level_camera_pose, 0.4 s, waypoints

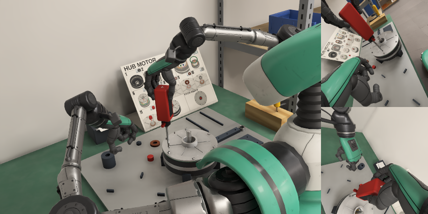R -36 420 871, 2 100 5, -90 -1 45, 36, tips 13 21 124, 22 71 125, 4 72 125, -13 72 122, -28 83 110. L -159 551 803, 1 100 0, -62 0 -79, 16, tips 17 -25 106, 17 -69 108, 6 -44 74, -10 -40 66, -21 -39 60. Base. Camera 742, -4 46 88, 100 9 0
R491605468502600505410499545036t500500500i500500500m500500500r500500500l500500500 L460638451501600500438500421016t500500500i500500500m500500500r500500500l500500500 B500500500

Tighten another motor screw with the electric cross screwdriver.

R491605468502600505411499545020t503543482i499478492m500486495r501492498
